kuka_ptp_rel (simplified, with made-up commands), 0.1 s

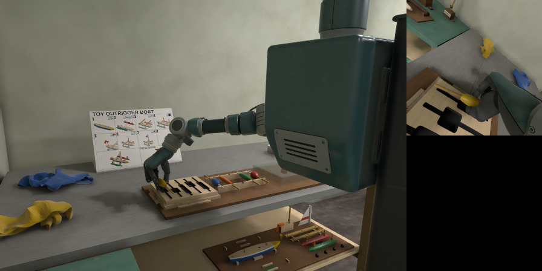R joints 70 6 -79 48 100 -60 -55, 621 112 50, -4 0 -100, 7 100 -1, 6, tips 15 23 124, 18 44 123, 6 44 66, -10 42 59, -21 40 54. Torso joints 709. Base. Camera -253 473 422, 83 -52 -20, -53 -85 1

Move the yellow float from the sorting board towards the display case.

PTP_REL {A1 0.07, A2 -0.33, A3 -0.04, A4 -0.32, A5 -0.26, A6 0.51, A7 1.01}
GRIP(0.0)
